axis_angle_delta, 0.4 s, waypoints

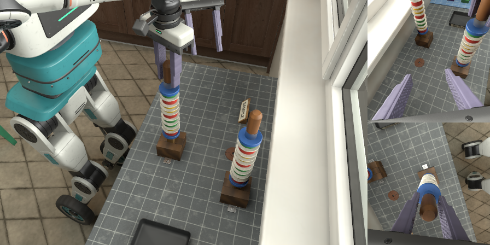R 471 -42 324, 0 0 -100, -95 32 0, 38. L 506 143 301, 40 -51 -76, -79 -61 0, 68. Base. Camera 763 -587 870, -27 59 -76, 91 42 0

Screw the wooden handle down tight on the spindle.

right position: 0.0 0.0 0.0; rotation: 0.00 0.00 1.00 44.6
left position: 0.0 0.0 0.0
base: 0.0 0.0 0.0
